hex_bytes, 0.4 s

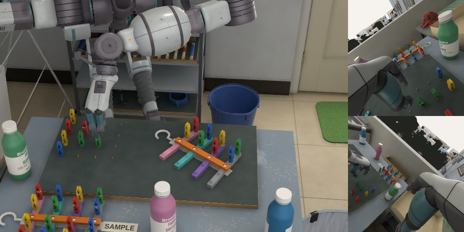R -567 877 1441, 0 100 0, 25 0 -97, 119, tips 21 -14 152, 30 130 154, 6 130 155. L -243 1122 1345, -2 100 -2, 10 2 99, 17, tips 21 -32 153, 23 -84 155, 9 -55 93. Camera 1240, -1 63 78, 100 1 0

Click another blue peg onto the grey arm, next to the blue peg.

802801800800800800000800800800800800800800800800C986C887A7C47CE63BDAE800800800800800800800800800
